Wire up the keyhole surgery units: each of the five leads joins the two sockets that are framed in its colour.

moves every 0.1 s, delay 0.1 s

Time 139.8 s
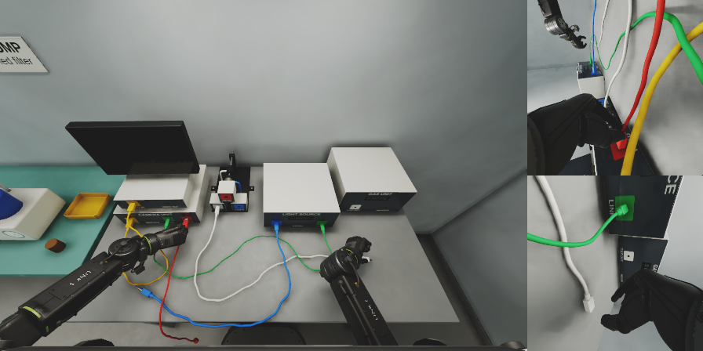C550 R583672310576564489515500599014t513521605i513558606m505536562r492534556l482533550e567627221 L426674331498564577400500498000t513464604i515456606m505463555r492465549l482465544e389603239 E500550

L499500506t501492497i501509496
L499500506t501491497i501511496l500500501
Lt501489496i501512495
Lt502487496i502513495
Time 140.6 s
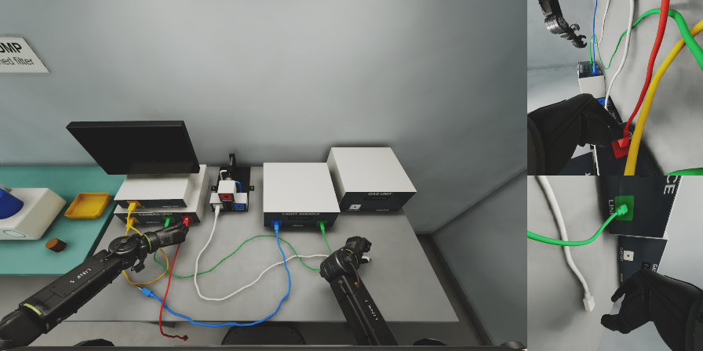C550 R583672310576564489515500599014t513521605i513558606m505536562r492534556l482533550e567627222 L426673332498564577400500498000t511464604i514458605m505463557r492466551l482466546e389603241 E500550

Lt504481492i504519491
Lt504480491i504520490
Lt504480491i504521490m500499499r500500499l500499499
Lt504479490i504521489
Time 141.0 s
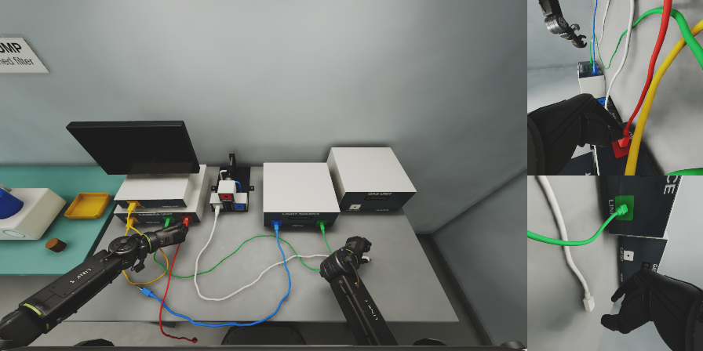C550 R583672310576564489515500599014t513521605i513558606m505536562r492534556l482533550e567627222 L426673332498564577400500498000t510464604i514458605m505463556r491465550l482466545e389603241 E500550

Lt504482492i503518491m500500499r500500499
Lt504486495i502514494
L501501503t507476489i505523487
L500501500t507480490i503520488m500500499r500499499l501500499
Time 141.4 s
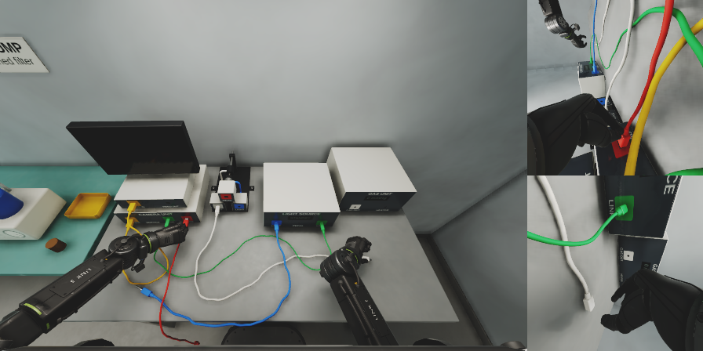C550 R583672310576564489515500599014t513521605i513558606m505536562r492534556l482533550e567627222 L426673332498564577400500498000t508461603i516461604m505463555r491465549l482465544e389603241 E500550

L499501498t507487494i502513493
Lt505507503i498491503m500500501r501500500l501500500
Lt505511504i498486505r500500501l500500501
L501499499t505517504i497480505m500501504r500502503l500500503
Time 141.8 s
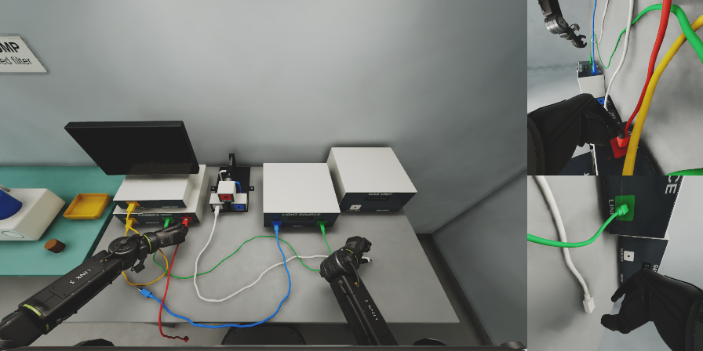C550 R583672310576564488515500599014t513521605i513558606m505536562r492534556l482533550e567627221 L426674331498564577400500498000t508457601i516467601m505462555r492464548l482465544e389603239 E500550

L502499499t506522503i497476504m500501506r500502506l501502504
L502499498i497477503m500501506l500502505
L502500497i498483502m500500504r500500504l500501503
L502502497i499491501
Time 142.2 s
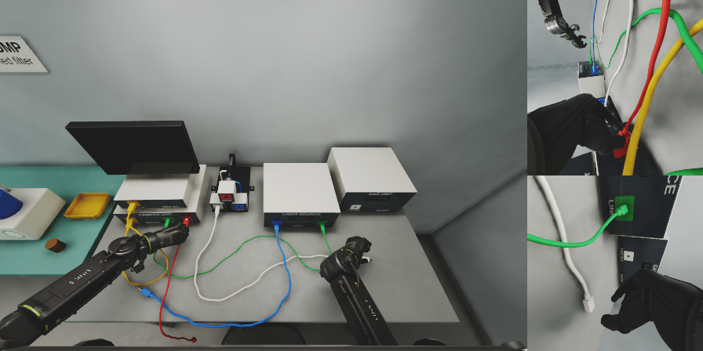C550 R583672310576564489515500599014t513521605i513558606m505536562r492534556l482533550e567627221 L426673331498564577400500498007t512476605i513449604m505464561r492466554l482467548e389603239 E500550

L502503497t500502500i500498500l500500501
L502503497
L501501497i500501500
hold
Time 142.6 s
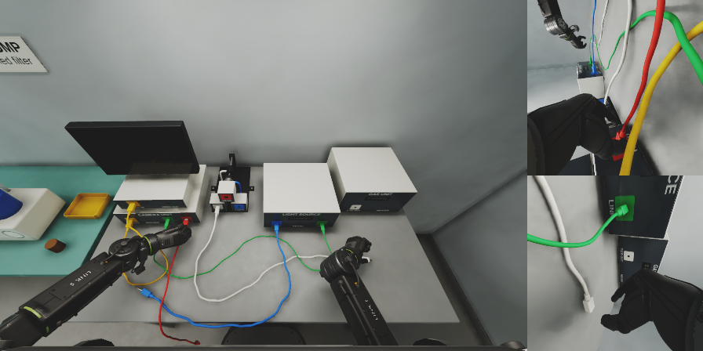C550 R583672310576564488515500599014t513521605i513558606m505536562r492534556l482533550e567627221 L427674330498564577400500498015t513480604i513441605m505463562r492466556l482467550e390603239 E500550

hold
hold
hold
hold
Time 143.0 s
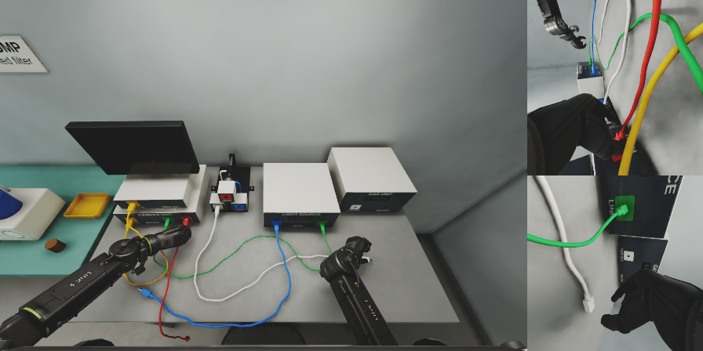C550 R583672310576564489515500599014t513521605i513558606m505536562r492534556l482533550e567627221 L427675330498564577400500498015t513480604i513441605m505463562r492466556l482467550e390603238 E500550

hold
hold
hold
hold
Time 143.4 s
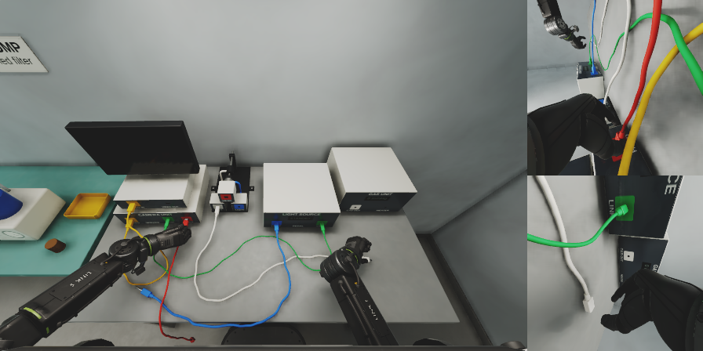C550 R583672310576564489515500599014t513521605i513558606m505536562r492534556l482533550e567627221 L427675330498564577400500498015t513480604i513441605m505463562r492466556l482467550e390603238 E500550

hold
hold
hold
hold
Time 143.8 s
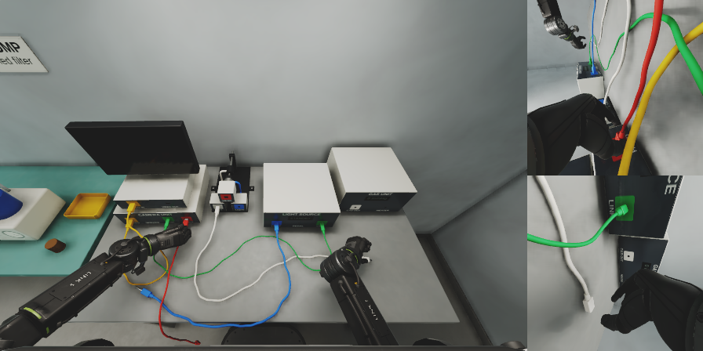C550 R583672310576564489515500599014t513521605i513558606m505536562r492534556l482533550e567627221 L427675330498564577400500498015t513480604i513441605m505463562r492466556l482467550e390603238 E500550

L501501499
L500502499t500497500i500503500
Lt500495500i500505500
L500501499t500495500i500505500
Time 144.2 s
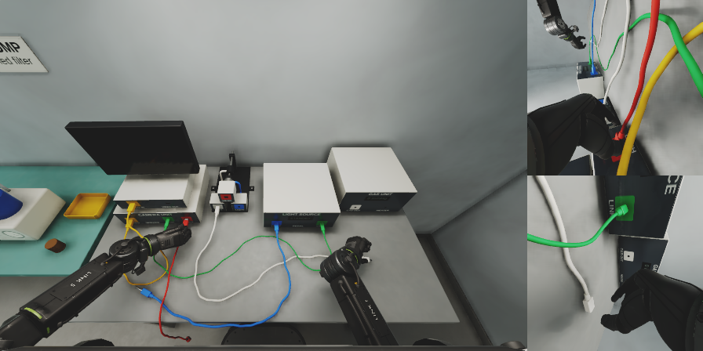C550 R583672310576564488515500599014t513521605i513558606m505536562r492534556l482533550e567627221 L427675330498564577400500498014t513479604i513442605m505463562r492466556l482467550e390604238 E500550

Lt500496500i500505500
Lt500496500i500505500
Lt500496500i501506500
Lt500496500i501506500
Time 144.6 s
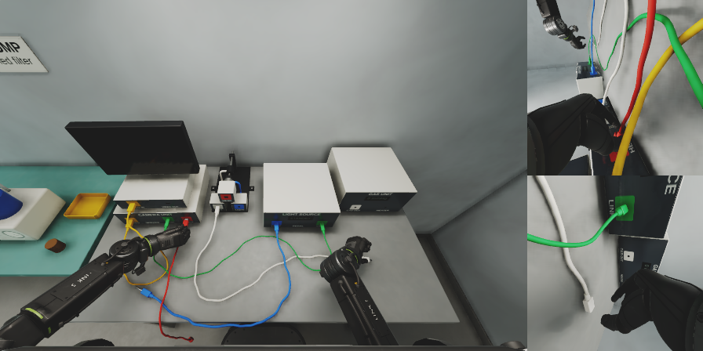C550 R583672310576564489515500599014t513521605i513558606m505536562r492534556l482533550e567627221 L426675330498564577400500498006t513474605i513448606m505463562r492466556l482467550e390604238 E500550

Lt500495500i501506500
Lt500495500i501506500
Lt500495498i501506497
Lt501482493i503519492m500500498r500500498l500500498
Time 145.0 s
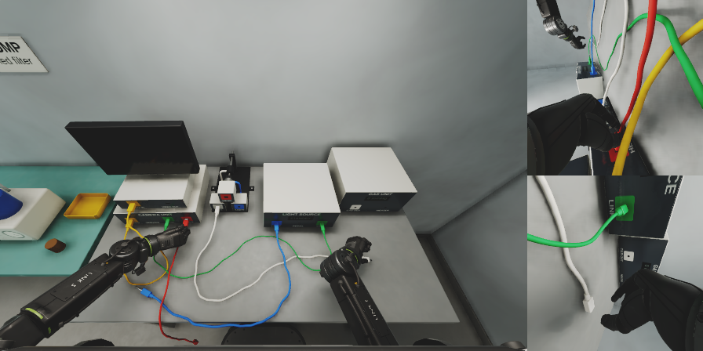C550 R583672310576564489515500599014t513521605i513558606m505536562r492534556l482533550e567627221 L426675330498564577400500498000t513470605i514453606m505463562r492466556l482467550e390604238 E500550

Lt503472488i505528486m500500497l501500498
Lt503471487i505529485r500500497
Li506528485m500500497l501500498
Lr500500498
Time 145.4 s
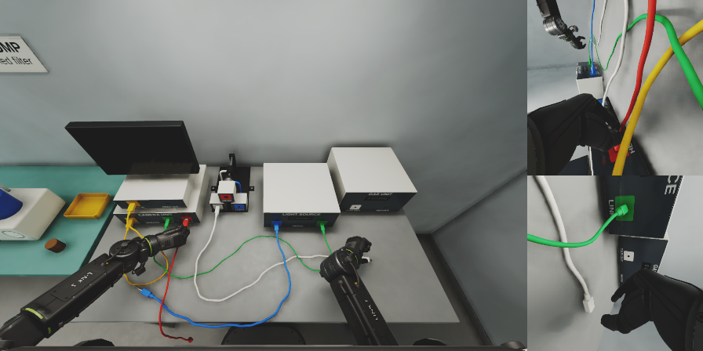C550 R583672310576564489515500599014t513521605i513558606m505536562r492534556l482533550e567627221 L426675330498564577400500498000t513469605i514455606m505463560r492466554l483467548e390604238 E500550

Lm500500497r500500498l500500498
Lr500500498l500500498
hold
Lm500500498r500500498l500499498
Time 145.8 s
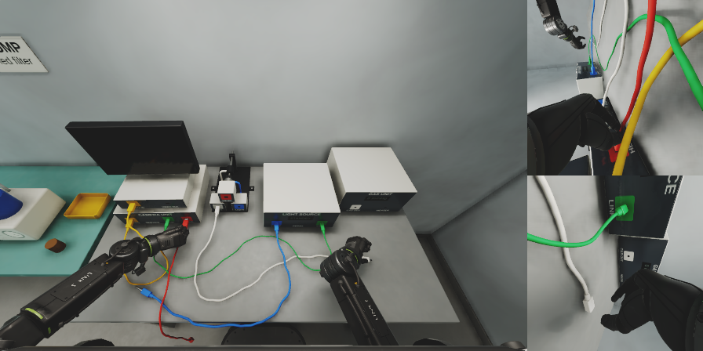C550 R583672310576564489515500599014t513521605i513558606m505536562r492534556l482533550e567627221 L426675330498564577400500498000t512469605i514455606m505463557r492466551l482467546e390604238 E500550

hold
hold
Lm500499498r500499498l500499499
L501499500
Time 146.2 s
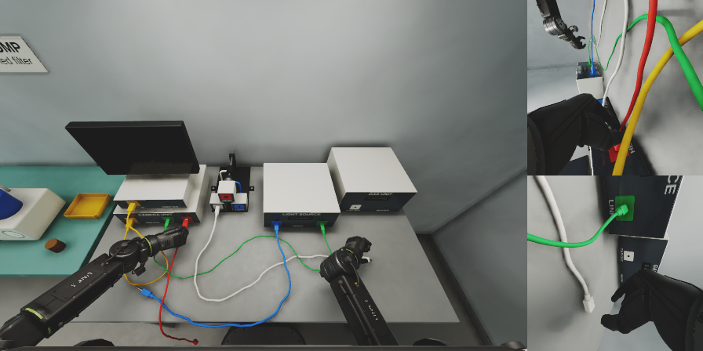C550 R583672310576564489515500599014t513521605i513558606m505536562r492534556l482533550e567627221 L426675330498564577400500498000t512469605i514455606m505463555r492466549l482466544e390604238 E500550

L501498501
L501498502
L500498503r499499499l500499499
L500498505
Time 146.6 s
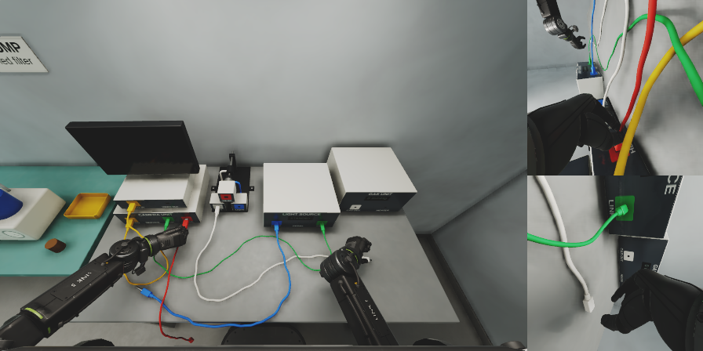C550 R583672310576564489515500599014t513521605i513558606m505536562r492534556l482533550e567627221 L427675330498564577400500498000t513469605i514455606m505462553r492465548l482465543e390604239 E500550

L500498506
L500498507
hold
hold
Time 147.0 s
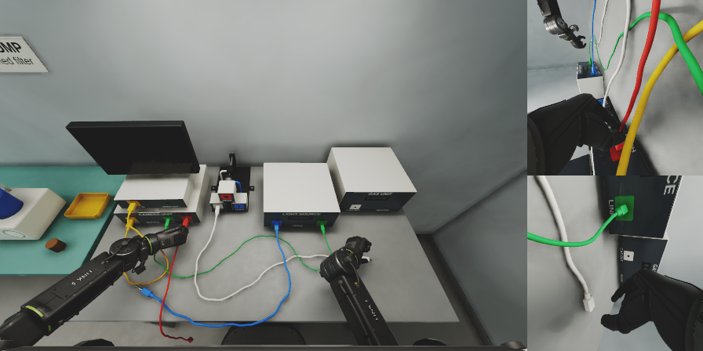C550 R583672310576564489515500599014t513521605i513558606m505536562r492534556l482533550e567627222 L426675331498564577400500498000t513469605i514455606m505462553r491465547l482464542e390603240 E500550

hold
hold
hold
L501499504
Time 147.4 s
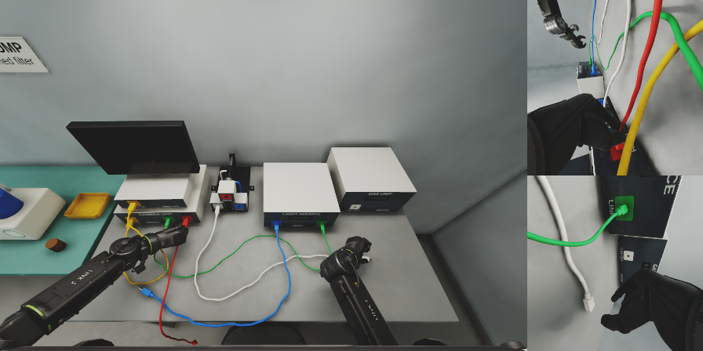C550 R583672310576564489515500599014t513521605i513558606m505536562r492534556l482533550e567627222 L426675331498564577400500498000t513469605i514455606m505462553r491465547l482464542e390603240 E500550

L502499502t504469485i507530483r500499500
Lt504469484i507530482
L502499503
L502499507
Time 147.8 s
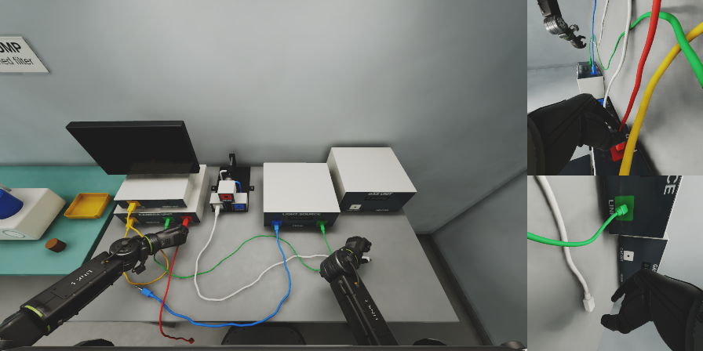C550 R583672310576564489515500599014t513521605i513558606m505536562r492534556l482533550e567627222 L427674331498564577400500498000t513469605i514456606m505462553r491464547l482464542e390603240 E500550

L502499511
L501499513
L501500514
L500500513
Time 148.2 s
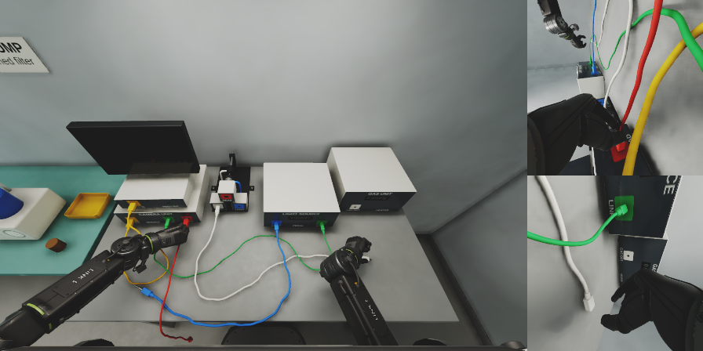C550 R583672310576564489515500599014t513521605i513558606m505536562r492534556l482533550e567627222 L427674332498564577400500498000t514470605i514456606m505462553r491464547l482464542e390603242 E500550

hold
L499500512
hold
hold
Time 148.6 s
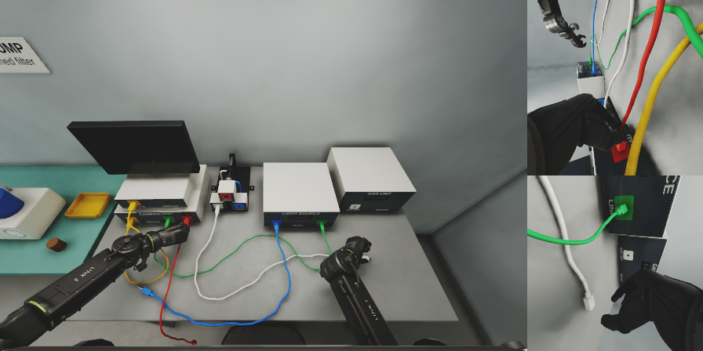C550 R583672311576564489515500599014t513521605i513558606m505536562r492534556l482533550e567627223 L427674333499565576400500498000t515470605i514456606m505462553r491464547l482464542e390603243 E500550

hold
hold
hold
hold
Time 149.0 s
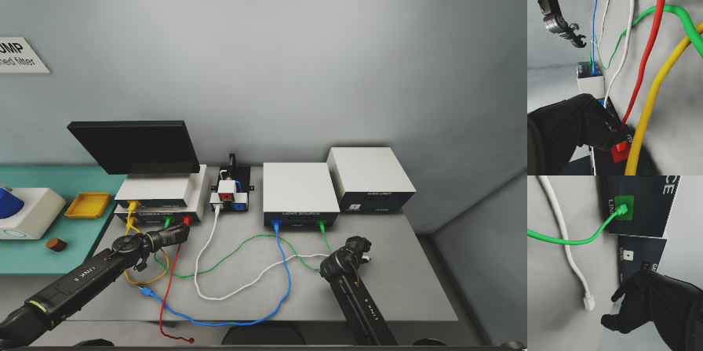C550 R583672311576564489515500599014t513521605i513558606m505536562r492534556l482533550e567627223 L427674333499565576400500498000t515470605i514456606m505462553r491464547l482464542e390603243 E500550

hold
hold
hold
hold
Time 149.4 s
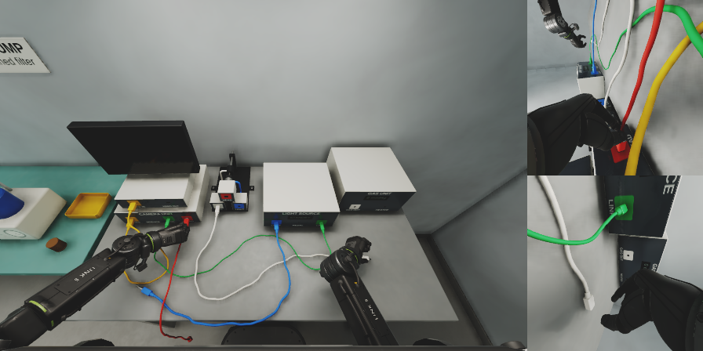C550 R583672311576564489515500599014t513521605i513558606m505536562r492534556l482533550e567627223 L427674333499565576400500498000t515470605i514456606m505462553r491464547l482464542e390603243 E500550

hold
hold
L498500512t503463479i508535477
L498499513t503462478i508536475
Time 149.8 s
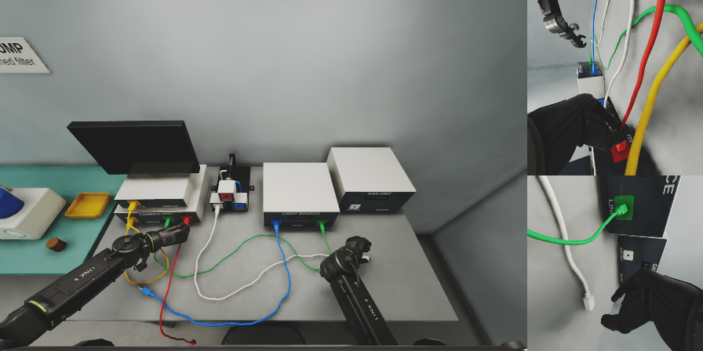C550 R583672311576564489515500599014t513521605i513558606m505536562r492534556l482533550e567627223 L427674333499565576400500498000t515470605i514456606m505462553r491464547l482464542e390603243 E500550

L497499514
L497499515t503462477
L498500514i508537474
L498500513
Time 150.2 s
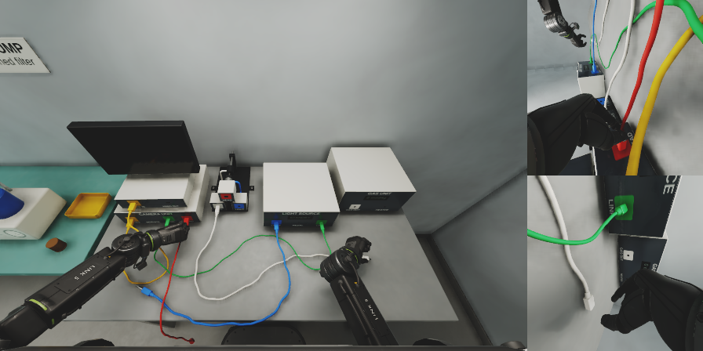C550 R583672311576564489515500599014t513521605i513558606m505536562r492534556l482533550e567627223 L427674334499565576400500498000t516469605i514456606m505462553r491464547l482464542e390603243 E500550

hold
hold
hold
hold
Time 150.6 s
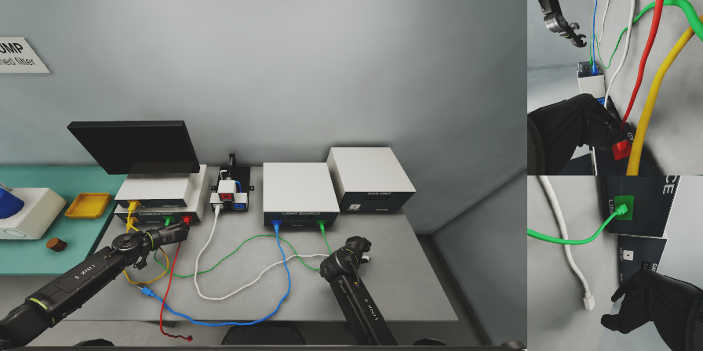C550 R583671311576564489515500599014t513521605i513558606m505536562r492534556l482533550e567627223 L427674335499565576400500498000t516469605i514456606m505462553r491464547l482464542e390603244 E500550

hold
hold
hold
hold
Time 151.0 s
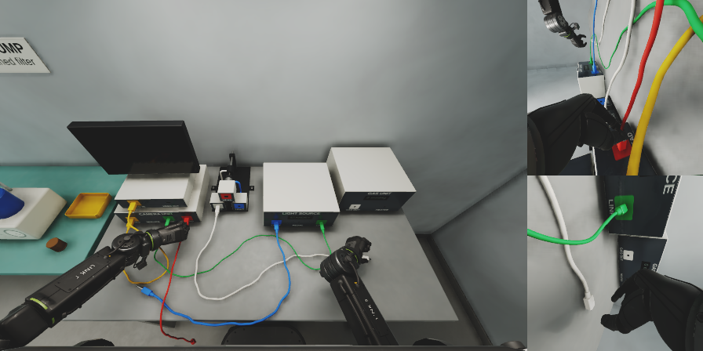C550 R583672311576564489515500599014t513521605i513558606m505536562r492534556l482533550e567627223 L427674335499565576400500498000t516469605i514456606m505462553r491464547l482464542e390603244 E500550

hold
hold
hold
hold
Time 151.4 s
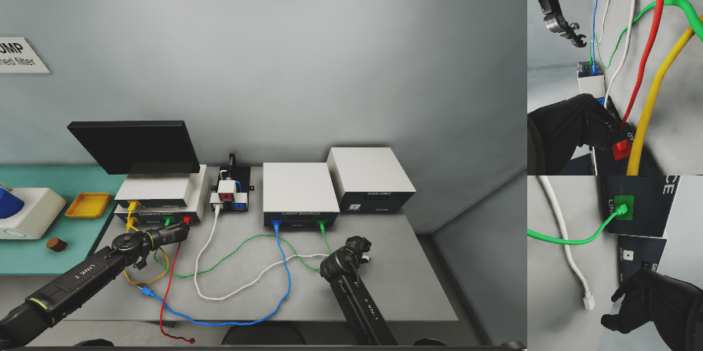C550 R583672311576564489515500599014t513521605i513558606m505536562r492534556l482533550e567627223 L427674335499565576400500498000t516469605i514456606m505462553r491464547l482464542e390603244 E500550

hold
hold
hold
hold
